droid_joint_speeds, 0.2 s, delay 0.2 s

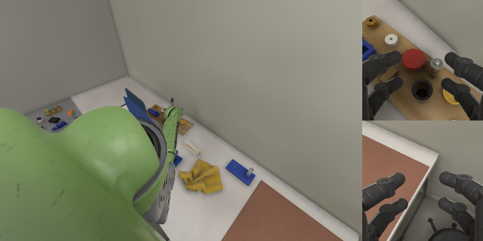R joints 51 -14 86 46 96 -134 72, 492 -422 1121, 58 39 -71, 56 -83 0, 40, tips 18 -28 146, 18 28 147, -18 28 147, -18 -28 147. L joints 45 6 27 73 9 -64 118, 509 671 977, 46 64 -62, 81 -58 0, 50, tips 18 33 147, 18 -33 147, -18 -33 147, -18 33 147. Torso joints 790. Base. Head 51 45. Camera 84 63 1639, 44 55 -71, 78 -63 0

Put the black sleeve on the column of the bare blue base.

[0.00, 0.00, 0.00, 0.00, 0.00, 0.00, 0.00, 0.68, 0.000, 0.000, 0.000, 0.000, 0.000, 0.000, 0.000, 0.000, 0.000, 0.000, 0.000, 0.000, -0.01, 0.01, -0.13, -0.11, -0.12, 0.27, -0.03, 0.64, 0.000, -0.011, 0.000, 0.000, 0.016, 0.000, 0.000, 0.015, 0.000, 0.000, -0.016, 0.000, 0.000, 0.000, 0.000, 0.00, 0.00, 0.00]
